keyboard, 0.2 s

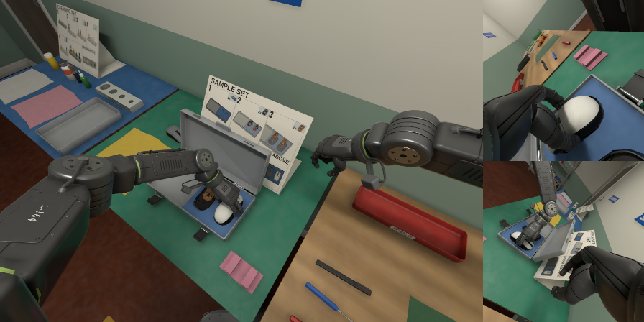R 198 436 314, 6 100 7, -75 0 67, 11, tips 13 22 104, 13 56 105, 5 36 63, -8 34 55, -18 33 50. L -46 684 337, 3 100 6, -83 -1 56, 52, tips 12 -7 105, 20 -72 106, 5 -72 106, -9 -36 47, -18 -36 43. Base. Head 0 52. Camera 728, 0 79 61, 100 0 0

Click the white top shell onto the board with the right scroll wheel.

R> x1 L> a1 f2 s1 x15
